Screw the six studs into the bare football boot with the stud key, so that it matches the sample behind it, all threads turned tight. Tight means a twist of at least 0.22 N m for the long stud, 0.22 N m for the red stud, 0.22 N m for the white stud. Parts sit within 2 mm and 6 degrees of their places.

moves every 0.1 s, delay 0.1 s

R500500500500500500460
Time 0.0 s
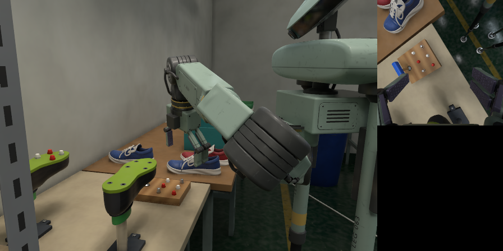C511 R496560448501596526568518429120e527528352

R500501502499498501460
R499502506498495503460
R498503511496491505460e498484508
R498504515495487507460e491484512
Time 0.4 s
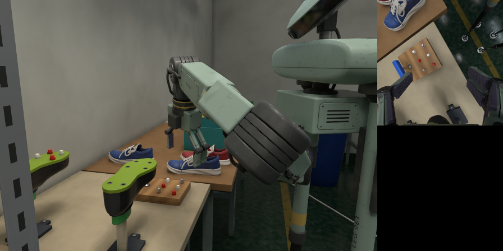C511 R496561450497597524571519432105e528526352

R498504517496485508460e486486514
R498503519498484508460e484487516
R498503520499484506460e483487517
R497503521501484505460e482489519
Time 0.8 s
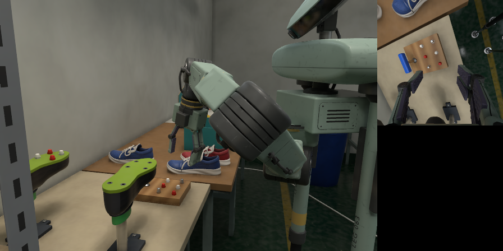C511 R495562457482597517582524448069e522519358

R497504522502483504460e480491520
R498504522504483502466e479495520
R498504522505483499500e478498519
R498505523506483498500e477501519
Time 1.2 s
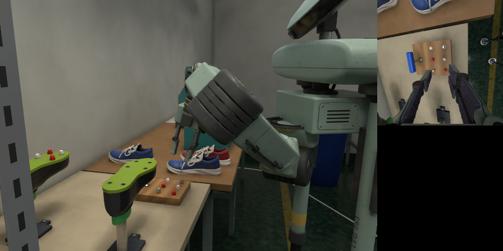C511 R494564467475596514591528471033e514515367

R499506522505484496500e476504520
R499507521504484494500e475507522
R499509519502485492500e475508523
R499511517500485491500e474510524
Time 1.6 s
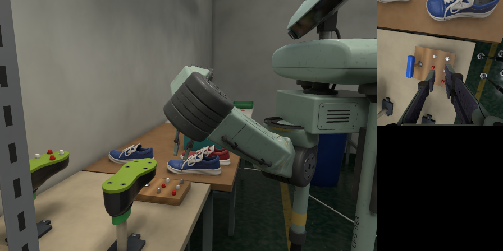C511 R493567476478596514597523496021e503516376

R500512515498485490500e474512525
R500514511496487490500e476515524
R500515507495488490500e478518522
R500515504495488491500e480521520
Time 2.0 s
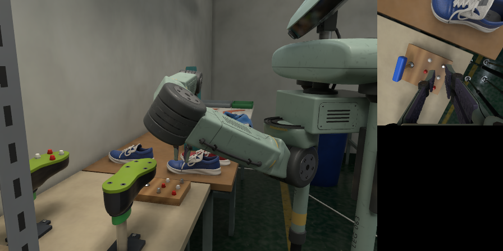C511 R493572481491599507598508516021e493521386

R501513502495490493500e486515514
R501511501496494495500e492508509
R501508500498497497500
hold
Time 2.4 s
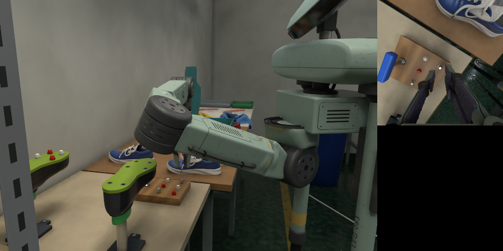C511 R493578482500600500596500528021e486527393

hold
hold
R500508499
R500518499
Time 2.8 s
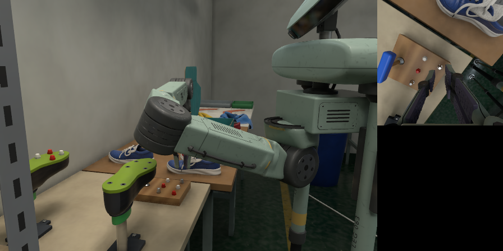C511 R493578482500600500596500528021e486528393

R500524499
R500523499
R500519499
R500514499
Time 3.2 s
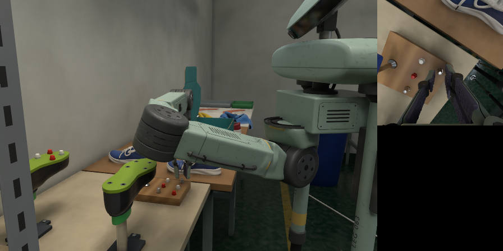C511 R493588482500600500596500528021e485532392

hold
R500502500
hold
hold
R500500500500501500500
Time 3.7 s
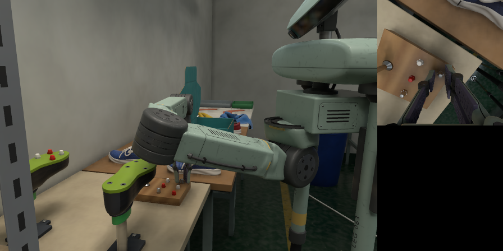C511 R493591482500600500596500528021e485533392

R500501500
R500503500
R500504500
R500504500
